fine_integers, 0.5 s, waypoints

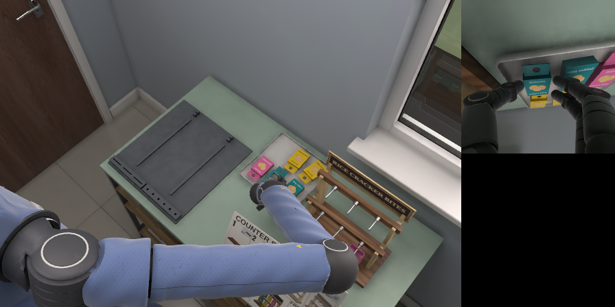R 787 -396 43, 58 -11 -81, 36 92 13, 52, tips 0 -38 176, 15 37 178, -15 37 178. Base. Camera 18 -694 1620, 43 31 -85, 52 -85 -4
78743,-39636,4262,5193,24597,146,5245,0,-3799,17604,1517,3695,17763,-1517,3697,17751,0,0,0

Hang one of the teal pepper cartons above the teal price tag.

78805,-40042,4192,5610,24427,25,5435,0,-3895,17697,1517,3803,17855,-1517,3806,17843,17,50,-1
